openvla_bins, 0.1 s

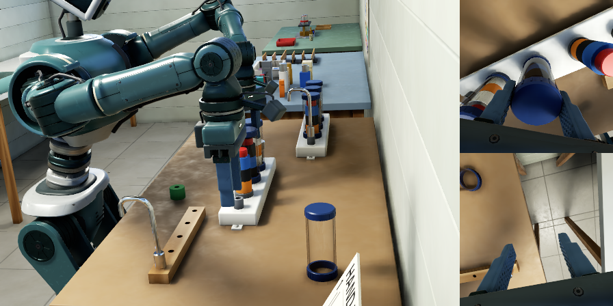R 2 60 975, 10 95 30, -18 31 -93, 58. L 42 -41 1554, 8 95 31, -74 26 -62, 55. Base. Camera 588, -8 -95 -30

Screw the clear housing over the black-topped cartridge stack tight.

128 128 128 128 128 128 135 128 128 128 132 168 141 110 128 128 128
